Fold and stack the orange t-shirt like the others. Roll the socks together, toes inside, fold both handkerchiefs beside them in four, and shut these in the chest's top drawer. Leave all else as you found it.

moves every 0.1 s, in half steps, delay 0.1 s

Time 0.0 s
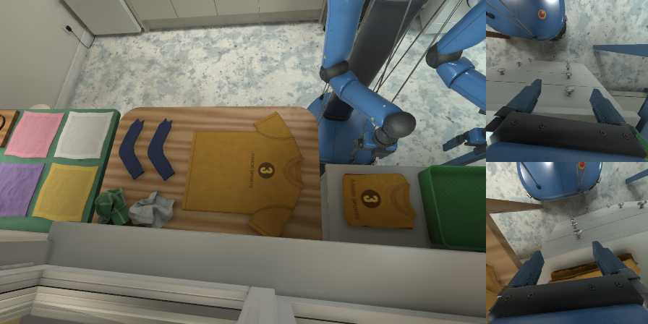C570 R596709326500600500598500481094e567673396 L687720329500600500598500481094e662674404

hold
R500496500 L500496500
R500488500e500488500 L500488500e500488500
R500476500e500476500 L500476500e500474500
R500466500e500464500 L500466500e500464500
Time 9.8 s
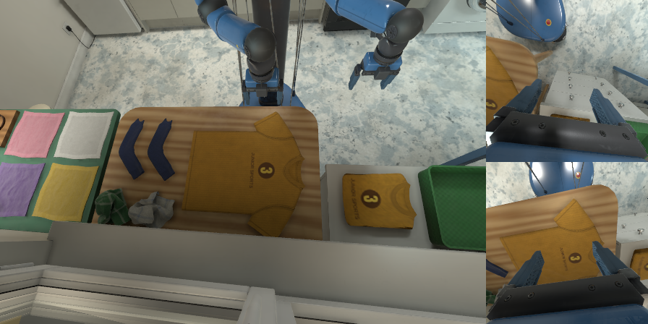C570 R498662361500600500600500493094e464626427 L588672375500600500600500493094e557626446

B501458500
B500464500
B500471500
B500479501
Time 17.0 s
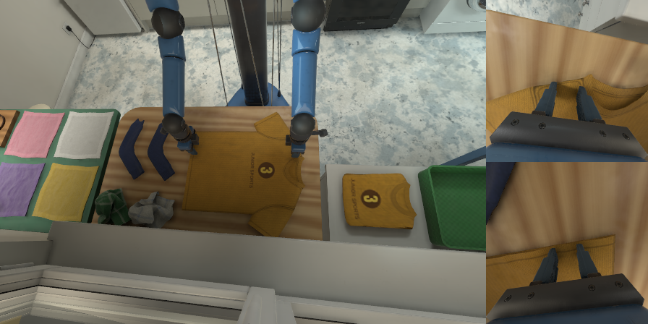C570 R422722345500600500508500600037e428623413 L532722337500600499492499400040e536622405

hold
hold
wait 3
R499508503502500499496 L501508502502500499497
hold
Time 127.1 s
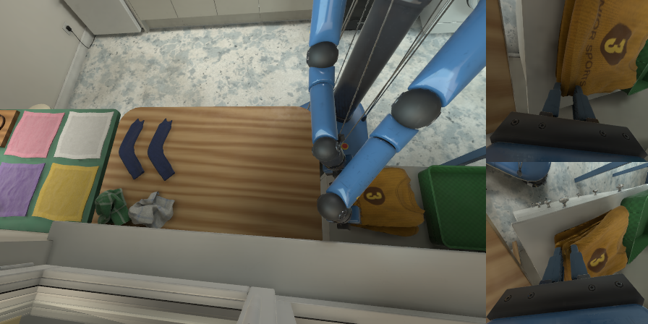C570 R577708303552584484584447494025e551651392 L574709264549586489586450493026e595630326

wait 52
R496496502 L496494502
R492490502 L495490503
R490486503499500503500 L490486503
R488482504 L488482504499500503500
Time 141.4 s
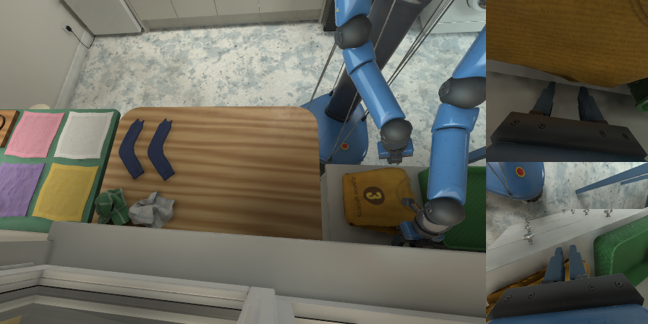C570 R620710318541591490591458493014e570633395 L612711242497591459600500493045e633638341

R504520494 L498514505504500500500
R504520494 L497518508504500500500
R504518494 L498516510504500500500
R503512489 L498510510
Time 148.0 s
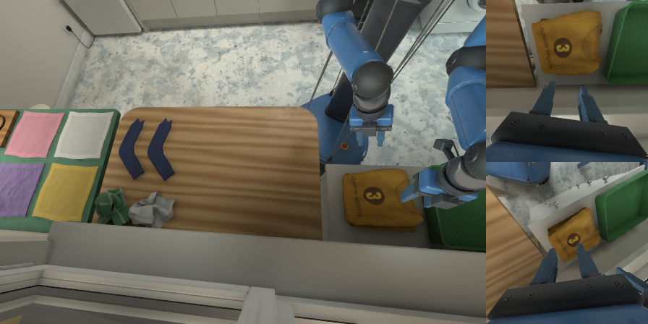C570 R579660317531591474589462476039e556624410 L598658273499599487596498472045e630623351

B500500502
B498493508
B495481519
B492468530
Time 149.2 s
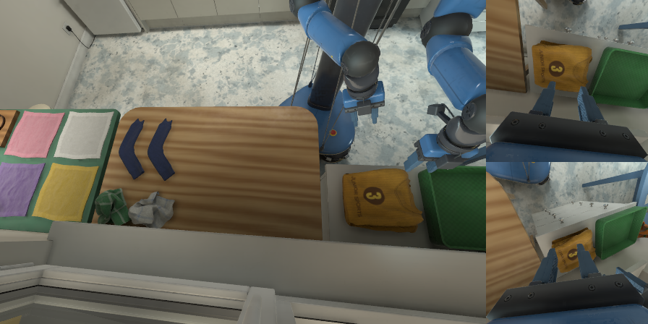C570 R578660334536591480592462494039e538624421 L606658295502599486600497491045e623623377

B501474529
B502460542
B502450551
B503445556
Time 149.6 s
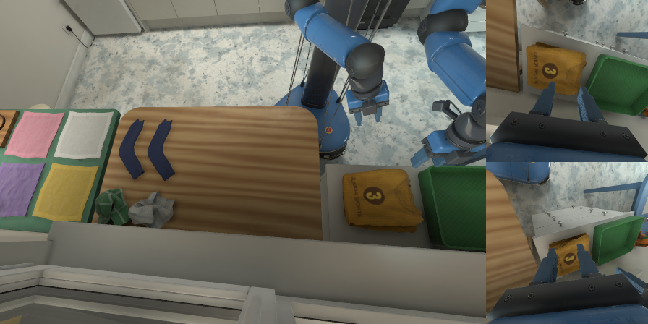C570 R580660337537592484593463503039e531624420 L611659301502599487600498501045e619623383

B503445558
B503449555
B503457549
B503467538
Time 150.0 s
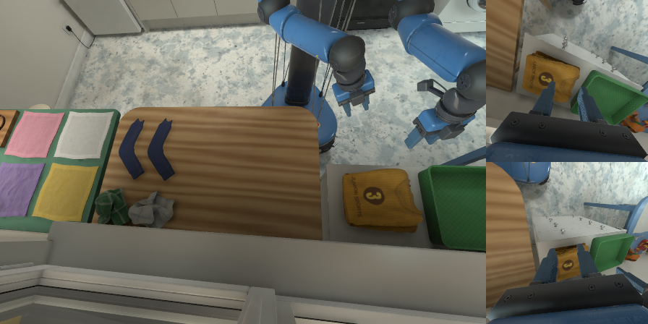C570 R574660345540591490591462519039e513624418 L610658315505599487598497518045e606623397

B502479524
B500491510
B499497501
B499493499
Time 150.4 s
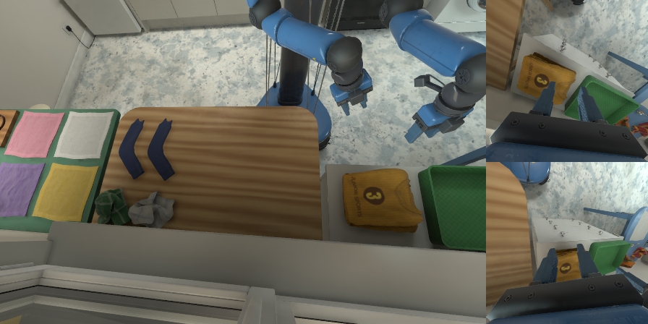C570 R573660347541591493589462524039e506624415 L611658319506599488597497524045e600623402

B500485500
B500477500
B500470500
B500464500
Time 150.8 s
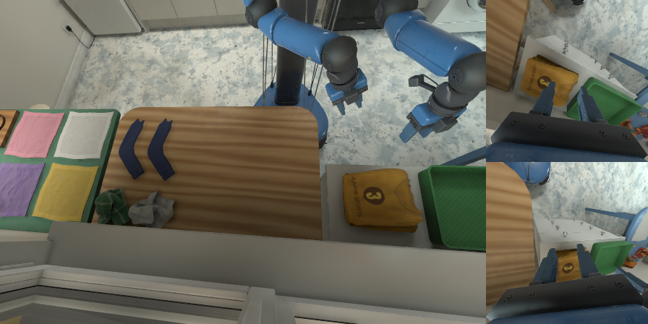C570 R568660347540592493590463524039e501624416 L606659320505599488597498524045e595623403

B500459500
B500455500
B500452501
B500448501
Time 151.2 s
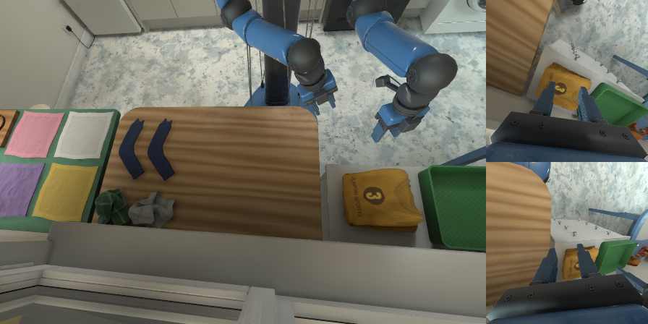C570 R548660349540591493589462524039e483624417 L586658321505599488597498524045e577623404

B500444500
B500440500
B500438500
B500436500
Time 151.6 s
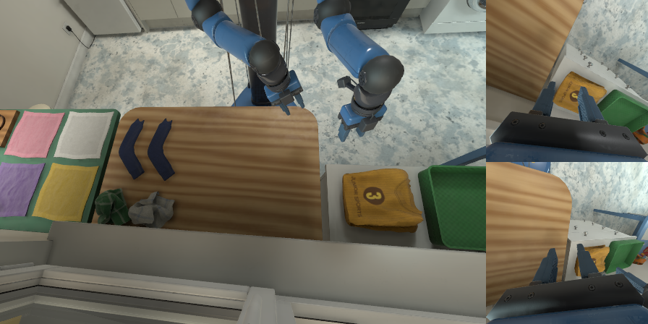C570 R523660350540591493589463524039e459624419 L562658323505599488597498525045e553623406

B500434500
B500433501
B500434501
B500435500
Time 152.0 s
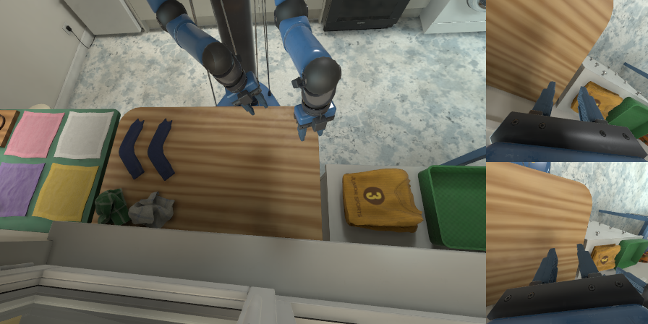C570 R494660353540591493589462524039e430624421 L532658325506599488597498525045e524623408

B500436500
B500438500
B500441500
B500443500
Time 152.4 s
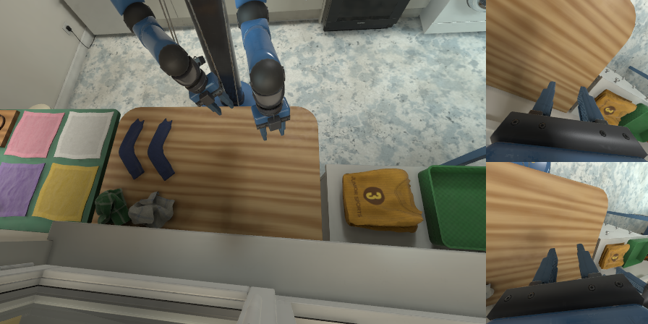C570 R466660355540591493589462524039e402624423 L504658327506599488597497525045e496623410

B500447501
B500452501
B500456500
B500461500
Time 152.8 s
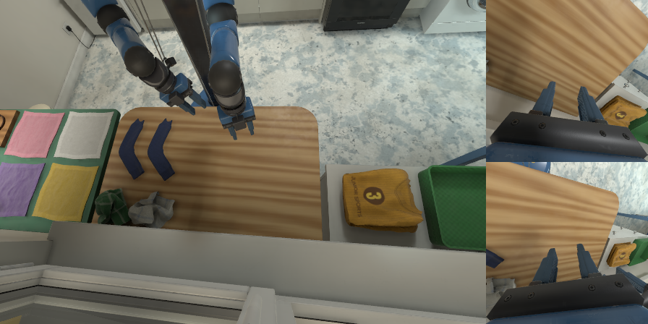C570 R443660356541591493589462525039e378624425 L482658329506599488597497525045e472623412

B500466500
B500473500
B500478500
B500485500
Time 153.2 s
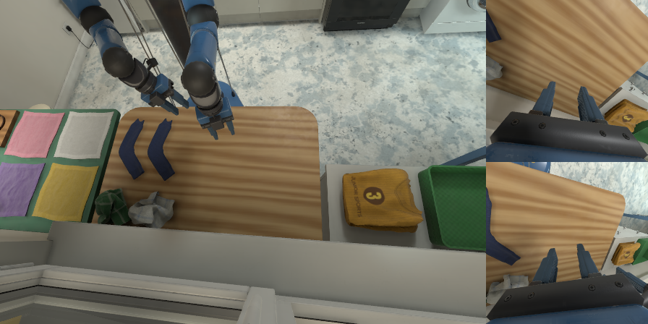C570 R429660357541591493589462525039e363624426 L467658330506599488597497525045e457623413

B500491500
hold
hold
R495500498 L498502501500502500500
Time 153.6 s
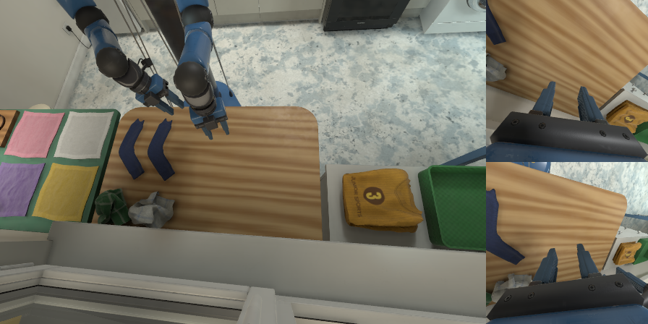C570 R426660358541591493589462525039e358624426 L464658330506599488597497525045e453623413

R480500497499502503500 L487502502500506500500
R461502493498502505500 L472502503500510500500
R441504490499502507503 L462502504499514498500
R426504487498504510500 L453504504499518498500
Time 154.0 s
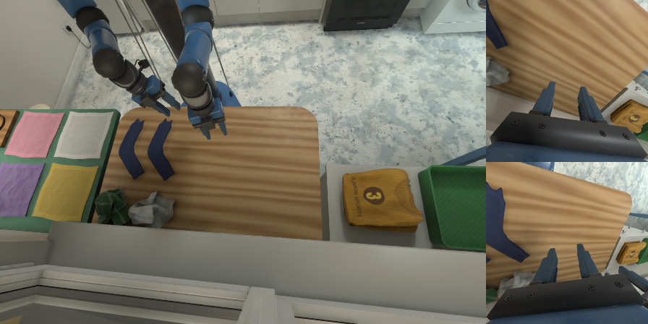C570 R420660356538592492591465524039e357624427 L461659330505599488598497519045e452624414

R418504484497506513500 L446506505499520498500
R415504483497506513500 L446506505499522498500
R416504480497504513500 L446506505498524501500
R414506481498504514500 L445506506498522501500
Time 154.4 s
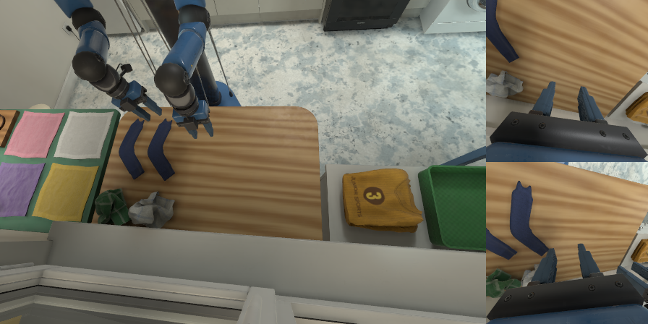C570 R402661353530595489594473521042e352625429 L449660331505599486600496504045e449624416

R413506484498506514500 L445506506499522498500
R412504482497506513500 L445506506499522498500
R412504482497504513500 L444506504500522500500
R412504482497504513500 L444506504500522500500
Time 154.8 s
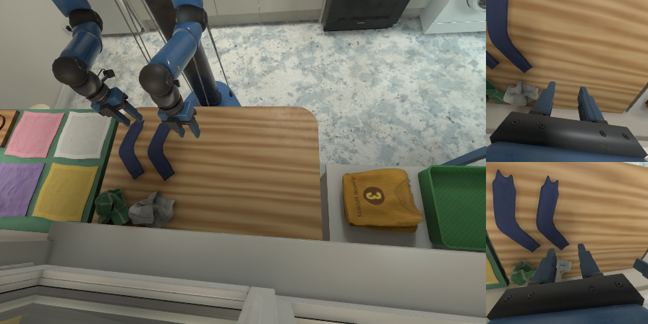C570 R383662349520597487597482517042e349626430 L437661333503599484599495487045e446625418

R415504483497506513503 L446506505499522498500
R415504483497506513500 L446506505499522498500
R415504483497506513500 L446506505498522501500
R414504481498506514500 L445506506498522501500
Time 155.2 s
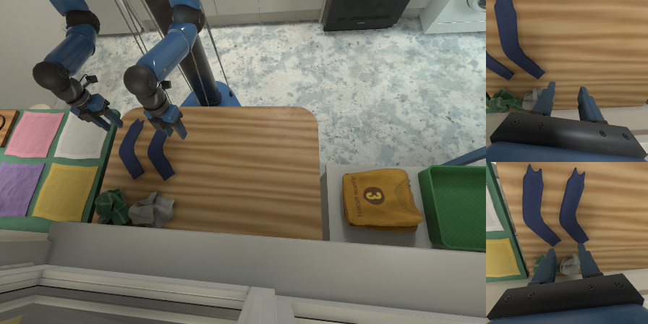C570 R364663345511598485599491514043e345626431 L425663334501599484595494470045e444625419

R415504483498504514500 L445506506499522498500
R423502486499504512500 L450506503499520498500
R437502487498504510500 L459504503500516500500
R457502491 L472502503500512500500
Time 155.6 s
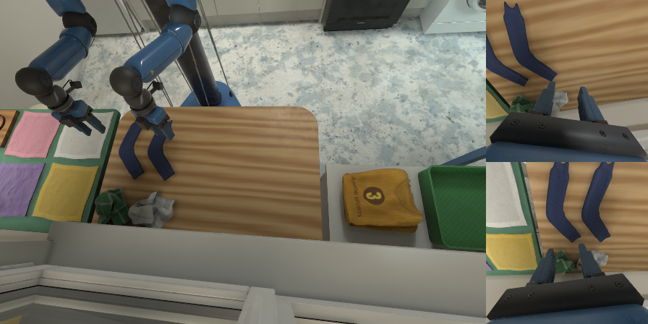C570 R346664342501599484599500510045e343626429 L414664335500599483589493456045e441625418

R475500495497502504500 L486502503500508500500
R489498497
L498500501
hold
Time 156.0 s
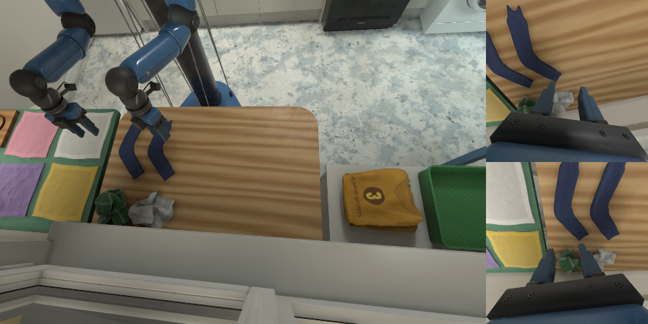C570 R341664341499598483600503509045e342626429 L411665335499599483587493451045e440624418

hold
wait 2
R498500501
L498498501
R498500501
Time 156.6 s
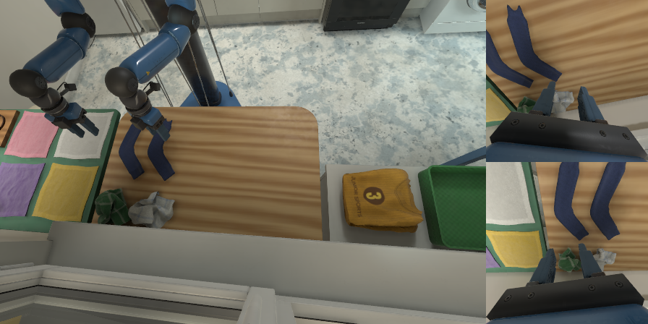C570 R341664341499598483600503509045e342626429 L411665335499599483587493452045e440624418

hold
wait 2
R502500504500504500500 L497500499
R501498506500508500500 L493500499500502500500
R501498511502514499500 L485498497500504500500
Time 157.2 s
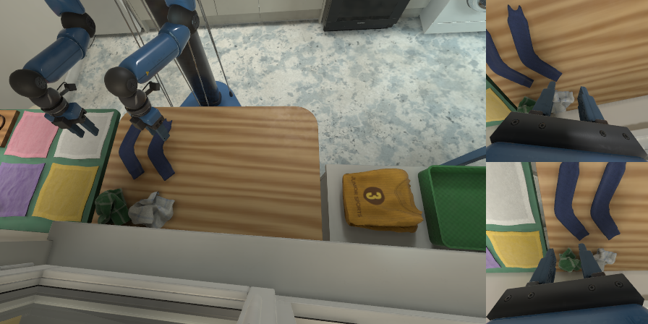C570 R341665341499598483600503508045e342626429 L410665335499599483587493452045e439624418

R501498515501522497500 L478498493500506500500
R503498519500528496500 L473498491501506502500
R504500521500532496500 L469498491503508501500
R503498523500534496500 L467498492502508499500
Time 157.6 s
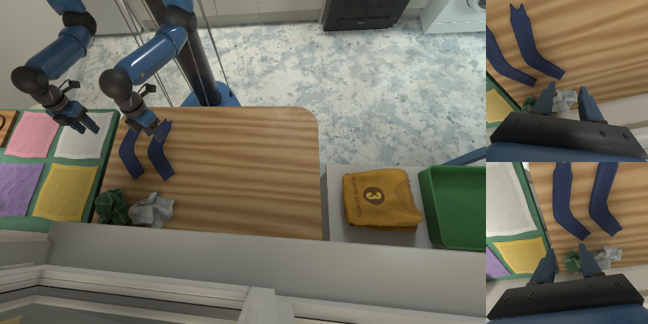C570 R341664344498599483600501493045e342626431 L406665334498599483585493448045e438623416

R503498523502534495500 L467498492500508500500
R505498522502534495500 L467498492501508502500
R505498522500534496497 L466496491503508501497
R503498523500534496500 L468498490503508501500
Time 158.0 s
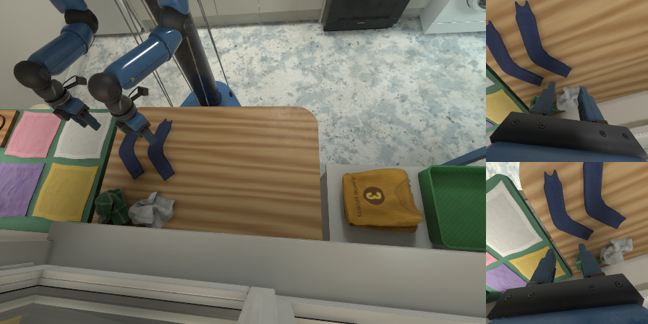C570 R342664349497599485594498467045e342627435 L398664332497599485582494443045e434622412

R503500523502534495500 L468498490501510502500
R505498522502534495500 L467498492501510502500
R505498522500534496500 L466496491500508500500
R503498523501534497500 L468498490502508499500
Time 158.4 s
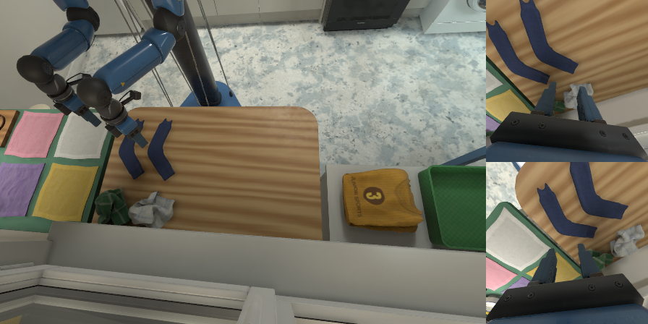C570 R343664354497599486582495443042e342628439 L391664330495599486578495437042e431619408

R502498521501534497500 L467498492503508501500
R503498523502534495500 L467498492501508502500
R503498523502534495500 L468498490500508500500
R505498522500534496500 L468498490502508499500
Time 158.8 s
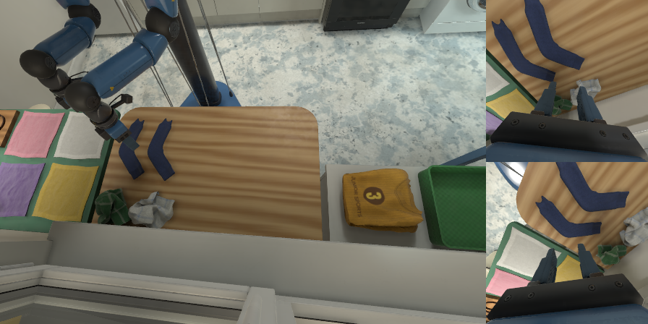C570 R343663359496599487564493424042e342628443 L384664328494599488574496433042e427616404

R505498522500534496500 L467496492503508501500
R503498523500534496500 L467496492501508502500
R503498523500534496497 L468498490501508502500
R505498522502532495500 L468498490501508502500
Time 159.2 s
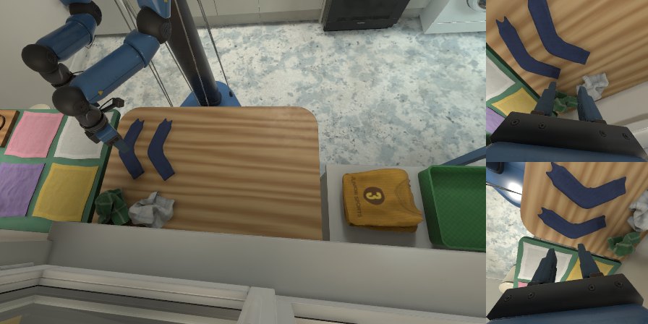C570 R344663364496599488542491410042e342628447 L376663326494599490569497428042e422613400

R505500522502532495500 L467498492502508499497
R505498522500534496500 L466496491502508499500
R503498523500534496500 L466496491501508502500
R503498523502534495500 L467498492501510502500
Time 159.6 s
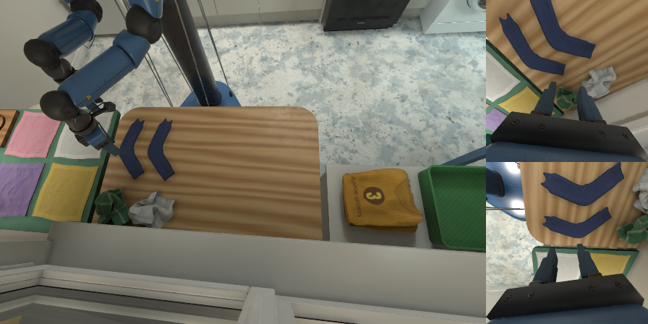C570 R345663369497599490517490402039e342628451 L369663324493599491565498424042e417608395

R505498522502534495500 L469498491500510500500
R505498522500534496500 L469498491500508500500
R505498522501534497500 L469498491503508501500
R504498521501530497500 L471496492503506501500
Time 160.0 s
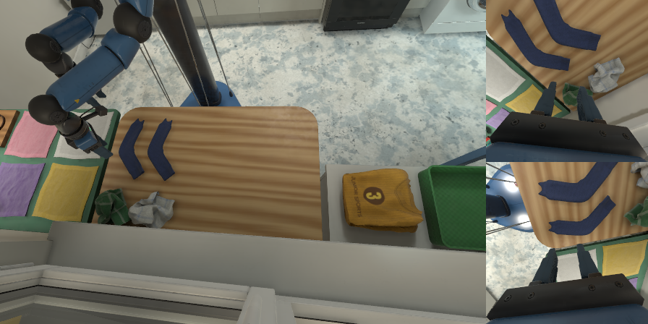C570 R346662374498600491491490401039e342628455 L362663322492599492559499420040e413603392

R502500517501524497500 L477496494501506502500
R503498510501516497500 L482498496
R503498505501510497500 L490500498500502500500
R502500504
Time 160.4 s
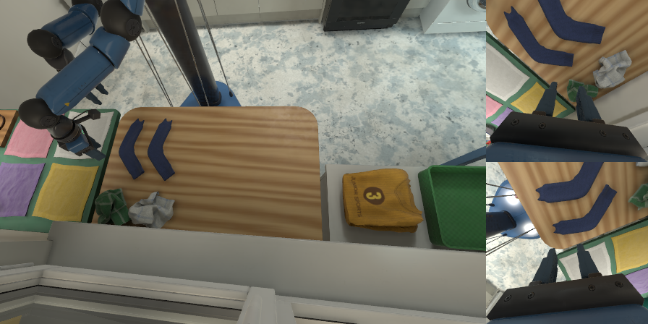C570 R347662377499600491472491404039e341628458 L356662321491599494556500417039e409598388

L499500498
hold
hold
hold
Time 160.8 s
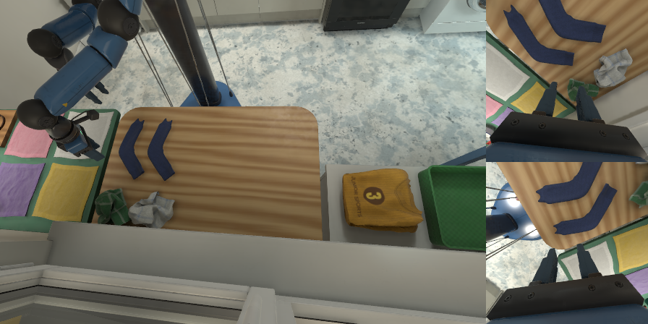C570 R347662377499600492470492405039e341628458 L356662320491599494556500417039e408597388

R500506500 L501504502
R500516500e500516500 L501514502e500516500
R498526501e500530500 L501528502e500530500
R498534501e500538500 L500536500e500538500
